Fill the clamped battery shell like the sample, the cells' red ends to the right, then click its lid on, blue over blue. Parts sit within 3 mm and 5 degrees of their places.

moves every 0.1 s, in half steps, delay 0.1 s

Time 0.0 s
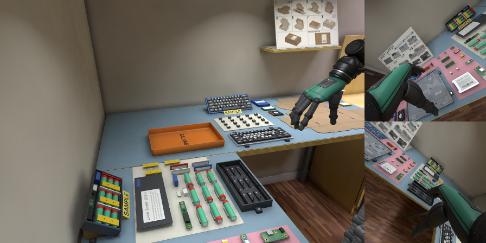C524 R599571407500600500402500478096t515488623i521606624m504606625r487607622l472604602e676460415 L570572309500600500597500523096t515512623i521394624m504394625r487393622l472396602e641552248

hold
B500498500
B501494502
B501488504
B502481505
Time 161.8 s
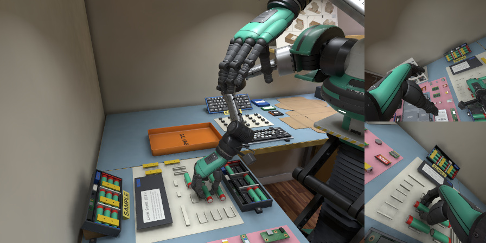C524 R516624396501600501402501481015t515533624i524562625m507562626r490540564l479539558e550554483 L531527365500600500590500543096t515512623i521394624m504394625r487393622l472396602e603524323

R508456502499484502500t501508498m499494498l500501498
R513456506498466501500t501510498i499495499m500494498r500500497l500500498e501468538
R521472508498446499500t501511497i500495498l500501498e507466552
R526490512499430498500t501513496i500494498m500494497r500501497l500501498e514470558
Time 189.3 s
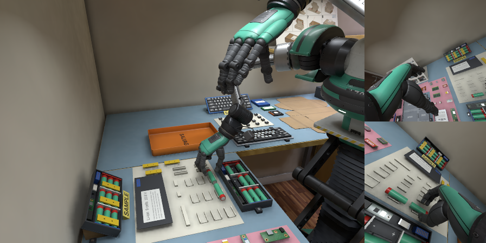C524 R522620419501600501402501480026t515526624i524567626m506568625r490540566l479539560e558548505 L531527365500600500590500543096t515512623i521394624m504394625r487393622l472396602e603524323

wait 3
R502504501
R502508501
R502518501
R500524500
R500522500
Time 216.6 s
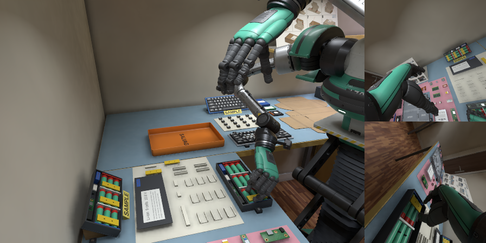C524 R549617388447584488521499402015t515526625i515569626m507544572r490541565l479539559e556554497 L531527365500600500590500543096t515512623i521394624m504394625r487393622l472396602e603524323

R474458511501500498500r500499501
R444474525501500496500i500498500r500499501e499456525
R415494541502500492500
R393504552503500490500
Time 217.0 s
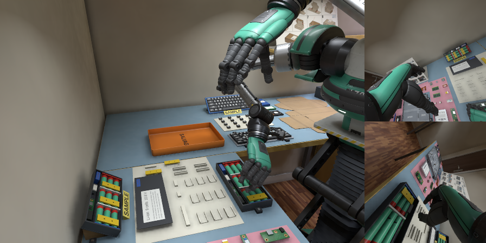C524 R539612392449585488521499402014t515526625i515568626m507544574r490540566l479539559e556546502 L531527365500600500590500543096t515512623i521394624m504394625r487393622l472396602e603524323

R383504555503500488500
R382504554501502490500
R382504554501502490500
R381506556503500490500
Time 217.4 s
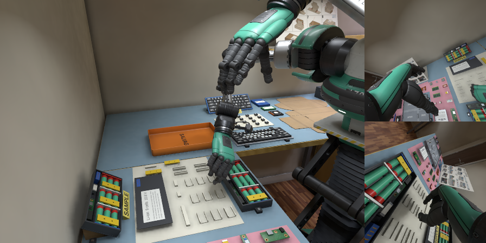C524 R519613403454588489520499402014t515526625i515568626m507544574r490540566l479539559e556540505 L531527365500600500590500543096t515512623i521394624m504394625r487393622l472396602e603524323

R382504554503500488500
R382506554503500488500
R383506555503500490500
R383506555503500490500
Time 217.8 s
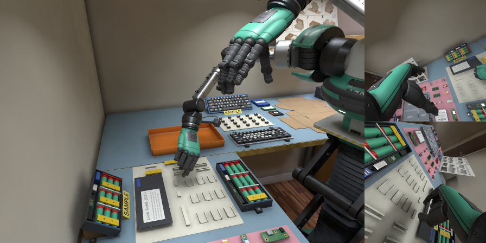C524 R495615414462592491520499402014t515526625i515568626m507544574r490540566l479539559e555539503 L531527365500600500590500543096t515512623i521394624m504394625r487393622l472396602e603524323

R386506554503500490500
R391508549502500492500
R405514545502500492500
R431522534
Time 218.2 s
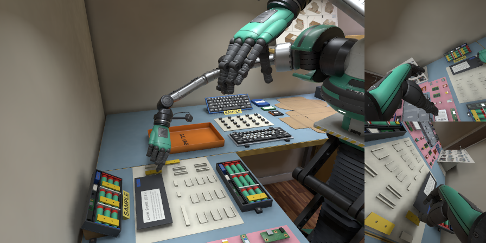C524 R473616425468594492520499402014t515526625i515568626m507544574r490540566l479539559e550545492 L531527365500600500590500543096t515512623i521394624m504394625r487393622l472396602e603524323

R458528521501502498500
R480522511502502501500
R494514505
hold
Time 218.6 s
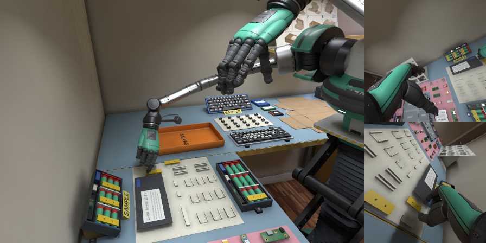C524 R465621428470595493520499402014t515526625i515568626m507544574r490540566l479539559e547549478 L531527365500600500590500543096t515512623i521394624m504394625r487393622l472396602e603524323

hold
hold
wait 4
R500502500
R500508500
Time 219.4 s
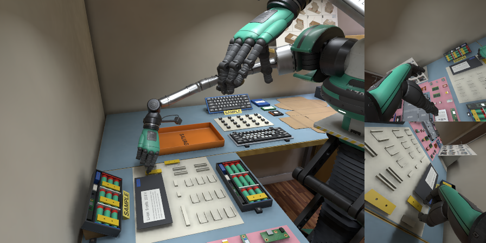C524 R465621429470595493520499402014t515526625i515568626m507544574r490540566l479539559e547550478 L531527365500600500590500543096t515512623i521394624m504394625r487393622l472396602e603524323

R501516498
R501520498
R501516498500498500500
R500510500
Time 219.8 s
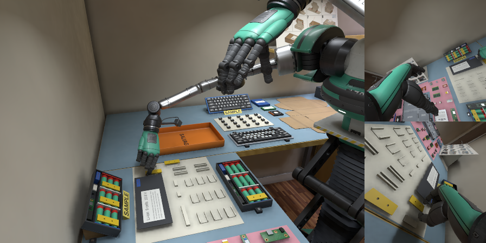C524 R465624429470595493520499402014t515526625i515568626m507544574r490540566l479539559e547551476 L531527365500600500590500543096t515512623i521394624m504394625r487393622l472396602e603524323

R500504500
hold
hold
Rt500506500i501495500
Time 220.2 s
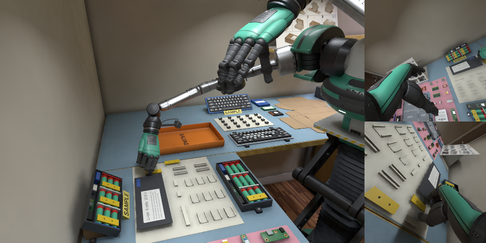C524 R465625429470595493520499402014t515526625i515567625m507544574r490540566l479539559e547552474 L531527365500600500590500543096t515512623i521394624m504394625r487393622l472396602e603524323

hold
Rt500506500i500494500
R500500500
Rt501505498i501495498r500500499
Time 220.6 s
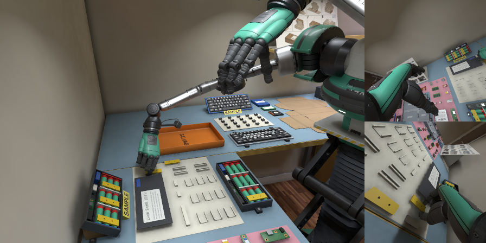C524 R465625428470595493520499402008t515530625i515563626m507544574r490540566l479539559e547552474 L531527365500600500590500543096t515512623i521394624m504394625r487393622l472396602e603524323

Rt501507498i501494498m500500497r500500497l500500498
R500496500t501509498i501492498
R500486500t500507499i500494499m500500497r500500497l500500497
R504468499i501494499m500500497r500500497e497476530
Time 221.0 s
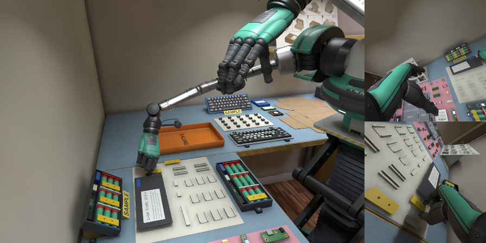C524 R465624428470595493520499402007t515531625i515562626m507544571r490540563l479539557e547551475 L531527365500600500590500543096t515512623i521394624m504394625r487393622l472396602e603524323

R513446498r500501498l500501498
R533438493499500502500
R561444485499500504500
R586458478498500506500
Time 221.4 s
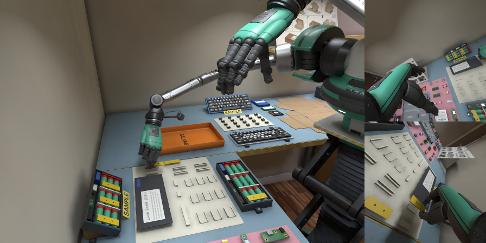C524 R471614427468595493520500402007t514531625i516562626m507544569r490541561l478540555e549544490 L531527365501600500590500543096t515512623i521394624m504394625r487393622l472396602e603524323

R605476471498500506500
R615488465496498505500e535472573
R619496465496498505500
R619496465496498507500
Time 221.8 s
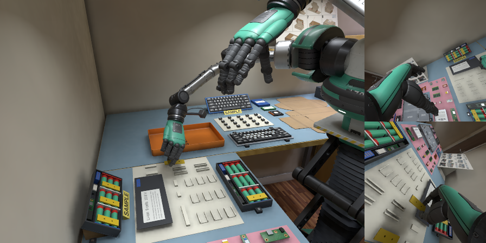C524 R490611421464593492520499402007t514531625i516562626m507544569r490541561l478540555e554539502 L531527365501600500590500543096t515512623i521394624m504394625r487393622l472396602e603524323

R621496465498498508500t502507498i501493498r500501499
R621496465498498506500m500500499
R621496465498500506500m500500498l500501499
R619500465498500506500i501493498r500500499
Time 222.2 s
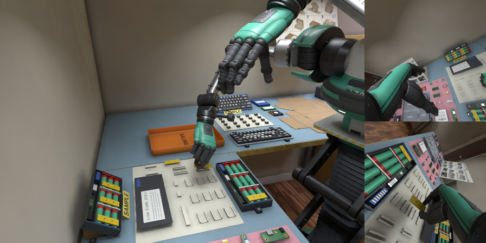C524 R513610414459591491521499402007t515531625i516562626m507544568r490542560l478540555e560536511 L531527365500600500590500543096t515512623i521394624m504394625r487393622l472396602e603524323

R619500466498500506500t500508498
R614502469498500506500
R600510471498500506500t500507498
R580522476499500504500i500494498
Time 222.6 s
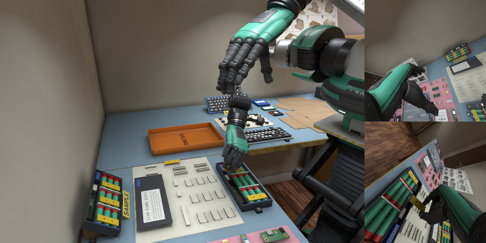C524 R537610407455589490521499402007t515531625i516562626m507544567r490541560l478541554e563538514 L531527365500600500590500543096t515512623i521394624m504394625r487393622l472396602e603524324

R551534484t501506498m500500501e492522485
R525538493499500502500l501499500e493516488
R507530498t501506499r500500501
R502516501
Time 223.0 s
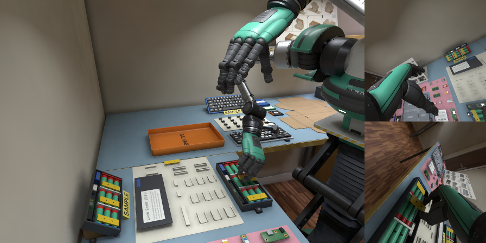C524 R546617404453588490520499402007t515531624i515562626m507544568r490541560l479540554e562542511 L531527365500600500590500543096t515512623i521394624m504394625r487393622l472396602e603524323

R499506502
hold
hold
hold
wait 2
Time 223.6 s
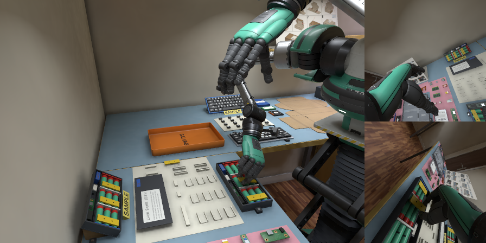C524 R546618405453588490521499402007t515531625i515562626m507544568r490541561l479540554e562543511 L531527365500600500590500543096t515512623i521394624m504394625r487393622l472396602e603524323

hold
R500500500
R500502500499496502500
R500506500
R500508500501496502500
hold
R500502500
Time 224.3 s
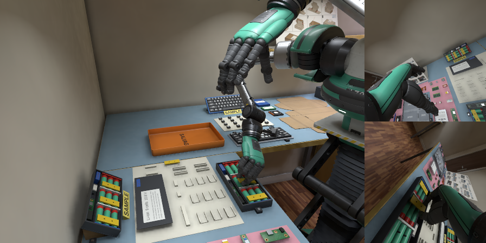C524 R546619405453587489523500403007t515531625i515562626m507544568r490541561l479540554e561543511 L531527365500600500590500543096t515512623i521394624m504394625r487393622l472396602e603524323

R500500500500498500500
hold
hold
hold
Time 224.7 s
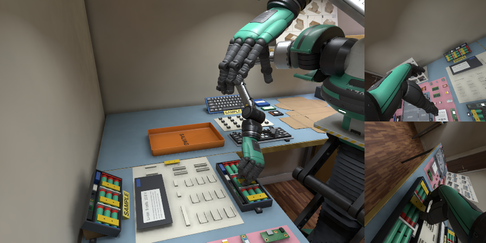C524 R546620405453587488524500403007t515531625i515562626m507544568r490541561l479540554e561543511 L531527365500600500590500543096t515512623i521394624m504394625r487393622l472396602e603524323

Rt500504499i501497499
Rt500501500i500499500
Rt500499500i500501500
Rt500498500i499501500
Rt500498500i500502500
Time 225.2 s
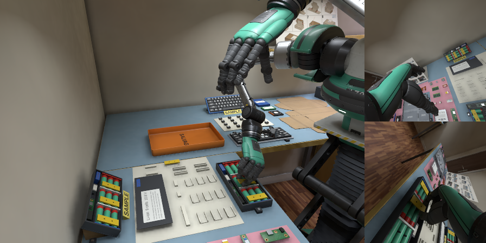C524 R546620405453587488524500403008t515530625i515563626m507544568r490541561l479540554e561543511 L531527365500600500590500543096t515512623i521394624m504394625r487393622l472396602e603524323

Rt500497500i500503500
Rt500496500i500504500m500500502r500500502l500500502
Rt501497500m500499503
Rt501499500m500499504l500500503
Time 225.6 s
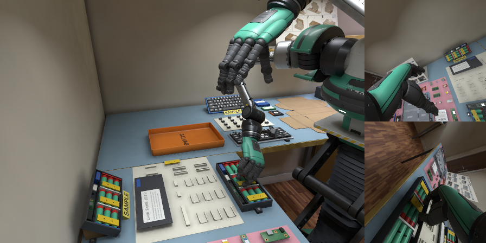C524 R546620405453587488524500403013t515527625i515566626m507544568r491541561l479540555e561543511 L531527365500600500590500543096t515512623i521394624m504394625r487393622l472396602e603524323

Rm499499503r499500502
R500496500t500501499m499500502l500500502
R500484500m500500502r500500502
R490468505l500500501
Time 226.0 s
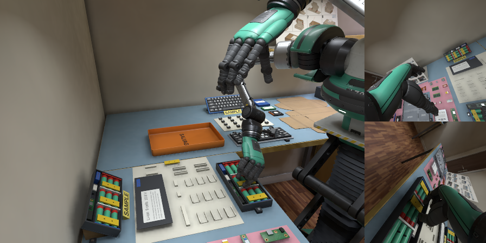C524 R546619405453587489524500403014t515526625i515568626m506543572r490541564l478540558e561543511 L531527365500600500590500543096t515512623i521394624m504394625r487393622l472396602e603524323

R470452518501500496500
R443450531502500492500r500499501l500499501
R415466548504502487500
R397488559503502484500r500499501
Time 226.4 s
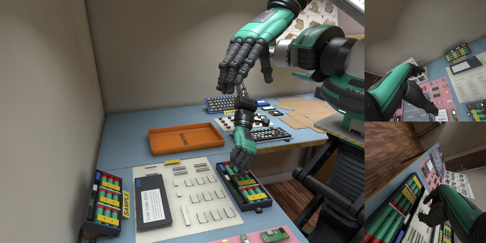C524 R538611409456589489524500403014t515526624i515568626m507543574r490541565l478539559e563538514 L531527365500600500590500543096t515512623i521394624m504394625r487393622l472396602e603524323

R387502564503502484500l501500500
R385508564503502484500
R386508562503502482500
R387510562503502482500
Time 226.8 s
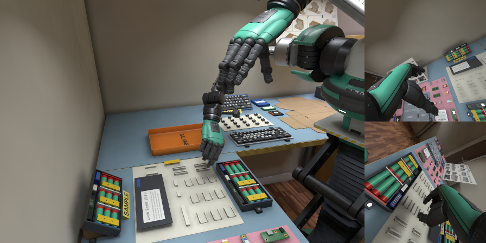C524 R516611422466594492522500402014t515526624i515568626m507543574r490540566l479539559e565534516 L531527365500600500590500543096t515512623i521394624m504394625r487393622l472396602e603524323

R387510564503502482500
R387512562503502484500
R392516560505502485500e457516441
R407524552503502488500
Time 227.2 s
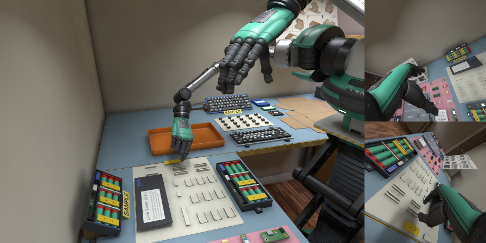C524 R494614435478597494521498402014t515526624i515568626m507543574r490540566l479539559e559537510 L531527365500600500590500543096t515512623i521394624m504394625r487393622l472396602e603524323

R435532537502502492500
R464536523
R485528510502500499500
R494516505
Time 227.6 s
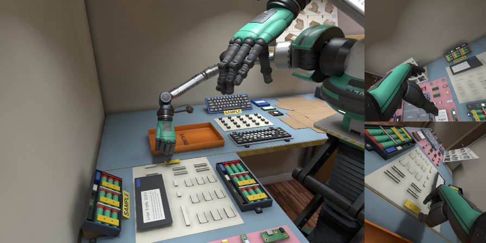C524 R482620442483598495520498402014t515526624i515568626m507543574r490540566l479539559e553542499 L531527365500600500590500543096t515512623i521394624m504394625r487393622l472396602e603524323

hold
hold
hold
hold
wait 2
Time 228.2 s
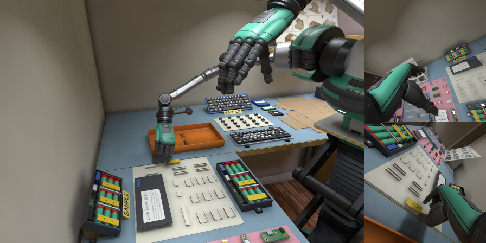C524 R482621443483599495520499402014t515526624i515568626m507543574r490540566l479539559e552543497 L531527365500600500590500543096t515512623i521394624m504394625r487393622l472396602e603524323

hold
R502502501
R502506501
R502514501
R502520501
R502518501
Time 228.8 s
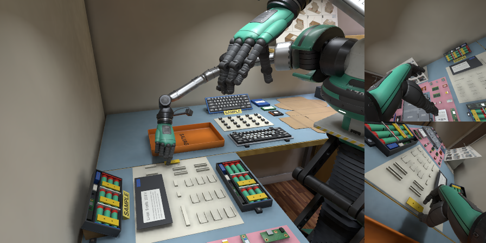C524 R482624443483599495520499402014t515526624i515568626m507543574r490540566l479539559e552544497 L531527365500600500590500543096t515512623i521394624m504394625r487393622l472396602e603524323

R500510500
R500504500
hold
hold
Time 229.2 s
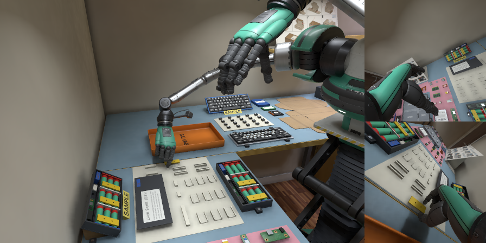C524 R482625443483599495520499402014t515526624i515568626m507543574r490540566l479539559e552545496 L531527365500600500590500543096t515512623i521394624m504394625r487393622l472396602e603524323

hold
Rt499504500i500494499
hold
Rt500504500i500494500
Rt500504500i500496500
Rt500501500i500499500
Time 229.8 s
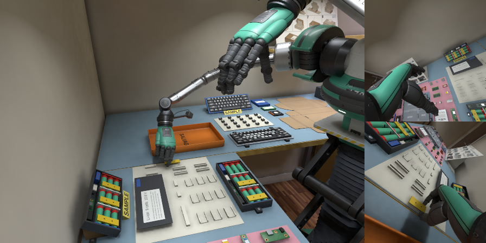C524 R482625443483599495520499402008t515530624i515563625m507543574r490540566l479539559e552545496 L531527365500600500590500543096t515512623i521394624m504394625r487393622l472396602e603524323

Rt501504499i501496498m500501498r500500498l500500498
R502494501m500500497r500500497
R504482499t501507498i501494498m500500497l500500497
R521462494499500502500m500500497r500500497
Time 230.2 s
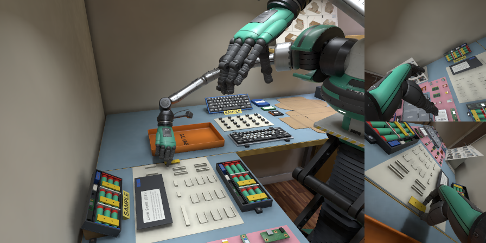C524 R482625443483599495520499402008t515530624i516562625m507544572r490540564l479539558e552545496 L531527365500600500590500543096t515512623i521394624m504394625r487393622l472396602e603524323

R547442483498500506500t500506499m500500497r500500497l501501498
R579442473498500508500m500500497l500501498e538454574
R606458467497500510500
R622478461497500510500m500501498r500501498l500501498
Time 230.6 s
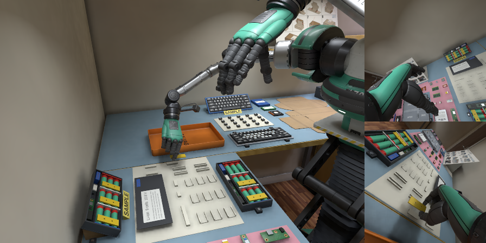C524 R490616440480598495520499402007t515531624i516562625m507544568r490540561l479540555e557538507 L531527365501600500590500543096t515512623i521394624m504394625r487393622l472396602e603524323

R628486457497500510500
R628488455497498510500
R630490455497498510500
R627494459497498510500
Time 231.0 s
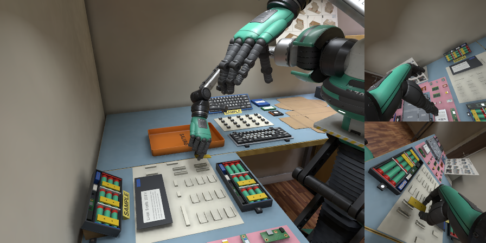C524 R515612431472596494520500402007t515531624i516562625m507545567r490541559l479541553e567534519 L531527365501600500590500543096t515512623i521394624m504394625r487393622l472396602e603524323

R620500461497500510500
R597512468496500507500
R565528478
R535534487
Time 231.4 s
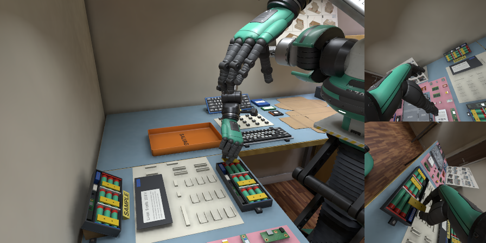C524 R538612423466594492521499402007t515531624i516562625m507545567r490541559l479541553e573534523 L531527365500600500590500543096t515512623i521394624m504394625r487393622l472396602e603524323

R514530494
R502516499499500502500
R499506502
hold
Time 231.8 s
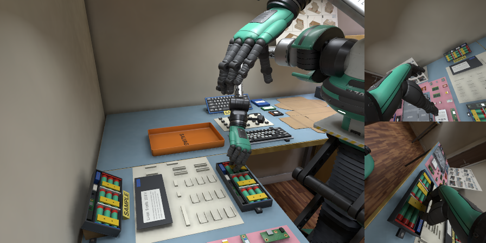C524 R542618422465593491521499402007t515531624i516562625m507545567r490541559l479541553e571536522 L531527365500600500590500543096t515512623i521394624m504394625r487393622l472396602e603524323

hold
hold
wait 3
R500502500
R500504500502504501500
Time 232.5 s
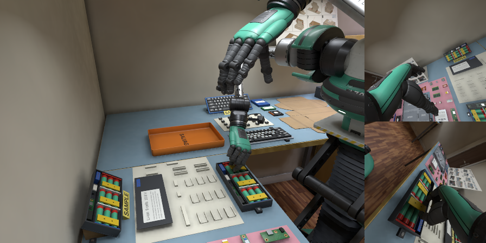C524 R542618422465593491521499402007t515531624i516562625m507545567r490541559l479541553e571536522 L531527365500600500590500543096t515512623i521394624m504394625r487393622l472396602e603524323

R500506500504506501500
R500506500504506501500
R500506500
R500502500500502500500
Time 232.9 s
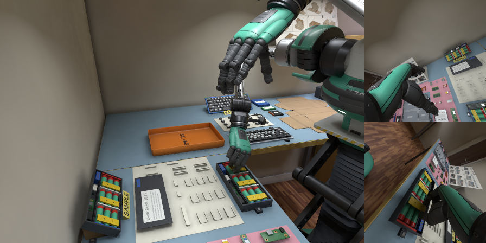C524 R542619422464593494518501402007t515531624i516562625m507545567r490541559l479541553e571537521 L531527365500600500590500543096t515512623i521394624m504394625r487393622l472396602e603524323

R500500500
hold
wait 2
Rt500503499i500497499
Rt501500500i500499500
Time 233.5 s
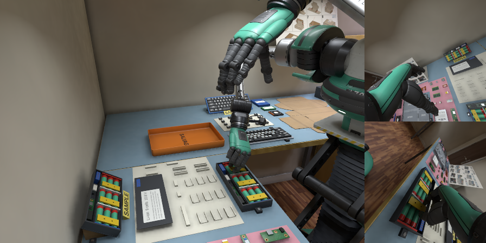C524 R542620422464593495517501401007t515531624i516562625m507545567r490541559l479541553e571537521 L531527365500600500590500543096t515512623i521394624m504394625r487393622l472396602e603524323

Rt500499500i500501500
Rt500498500i500502500
Rt500498500i500503500
Rt500498500
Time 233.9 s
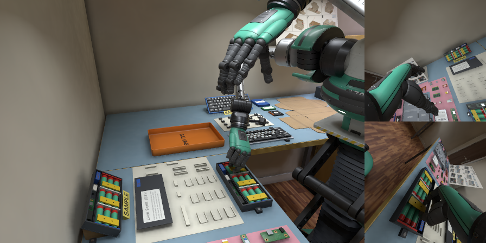C524 R542620422464593495517501401010t515529625i516563625m507545567r490541559l479541553e571537521 L531527365500600500590500543096t515512623i521394624m504394625r487393622l472396602e603524323

Rt500498500m500500502r500500502l500500502
Ri500501500l500499504
R500498500i500501500
R500494500m499500502r500500502l500498503
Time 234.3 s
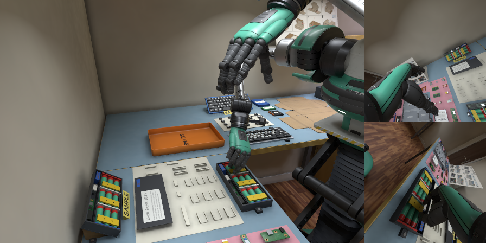C524 R542620422464593495517501401013t515527624i515566625m507544568r491541561l479540555e571537521 L531527365500600500590500543096t515512623i521394624m504394625r487393622l472396602e603524323

R500484500i499501500l500499503
R500474500m500500502r499500502l500500502
R500474500m500500502r499500502
R500480500m500500502r500500502
